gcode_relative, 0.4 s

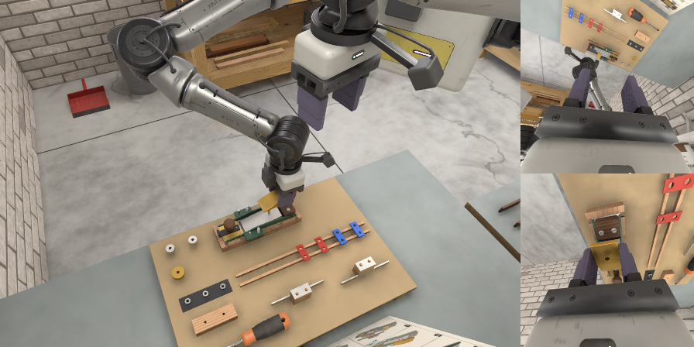R 331 -111 119, 3 -2 -100, 57 82 0, 37. L 439 -2 502, 0 0 -100, 93 -36 0, 52. Base. Camera 807 115 808, -56 -33 -76, -52 86 0

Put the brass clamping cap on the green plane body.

T1 G91 G1 X24.7 Y-12.8 Z-16.5 A1.1 B1.8 C0.0 S30.9
